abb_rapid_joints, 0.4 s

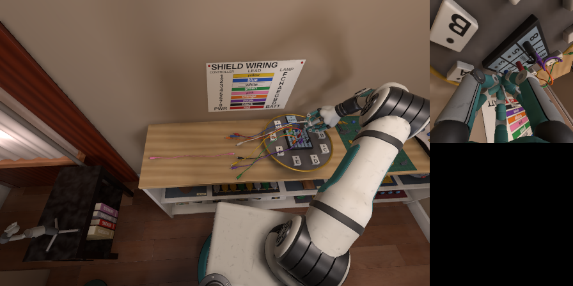R joints 27 60 69 32 71 -137, 653 -165 112, 0 56 -83, -7 82 56, 6, tips 0 -11 142, 10 -4 142, 7 8 142, -7 8 143, -10 -3 142. Torso joints 732. Base. Camera 11 196 865, 52 9 -85, 16 -99 0
MoveAbsJ [27.4,59.9,68.8,32.1,71.5,-137.1], vmax, fine, tool0;
g_MoveTo 5.7;
Set_thumb [0.0,-11.1,142.3];
Set_index [9.8,-3.7,142.4];
Set_middle [6.8,8.3,142.0];
Set_ring [-7.1,8.1,142.5];
Set_little [-9.8,-3.2,142.2];
Set_torso [732.3];
Set_base [0.0,0.0,0.0];

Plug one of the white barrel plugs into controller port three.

MoveAbsJ [27.2,61.3,68.5,32.0,70.3,-137.4], vmax, fine, tool0;
g_MoveTo 8.5;
Set_thumb [0.0,5.8,130.3];
Set_index [-15.1,4.7,122.2];
Set_middle [-9.3,-11.8,122.1];
Set_ring [10.0,-12.6,121.6];
Set_little [14.6,4.7,121.7];
Set_base [0.0,0.1,0.0];
